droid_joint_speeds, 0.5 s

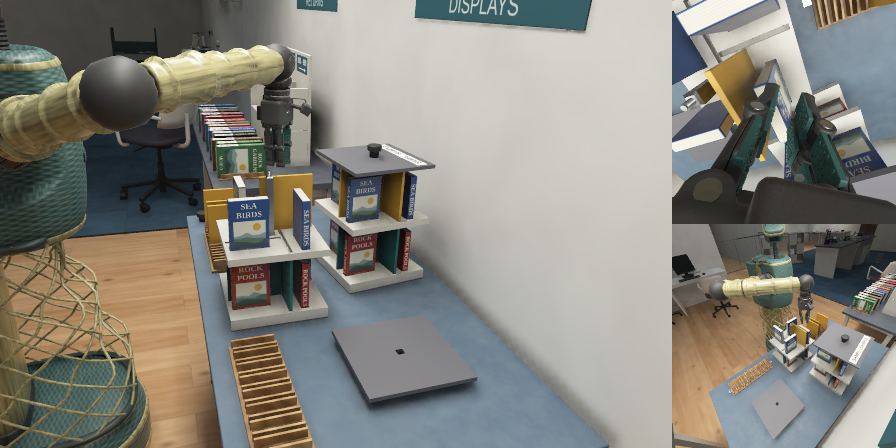R joints 128 62 62 112 -72 -90 -92, 657 -347 365, 1 0 -100, 67 74 1, 21. Torso joints 603. Base. Camera 275 -1562 725, 38 84 -39, 92 -40 4

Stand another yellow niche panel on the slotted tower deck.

[0.48, -0.46, -0.81, 0.28, 0.23, 0.72, 1.89, 0.82, 0.002, 0.000, 0.000, 0.000]
